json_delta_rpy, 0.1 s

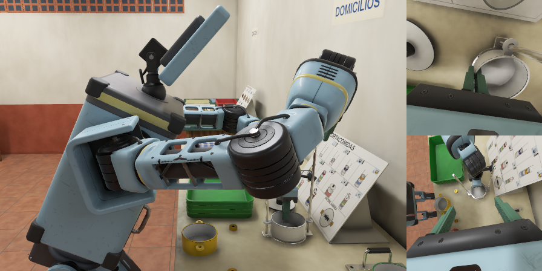R 514 -140 368, 0 53 -85, 100 0 0, 90. L 535 37 42, 1 0 -100, -13 -99 0, 4. Base. Camera 189 -928 580, 7 97 -25, 100 -7 0

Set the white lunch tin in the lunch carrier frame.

{"left": {"position": {"x": 0.0, "y": 0.1, "z": -2.1}, "grip": 0.00}}
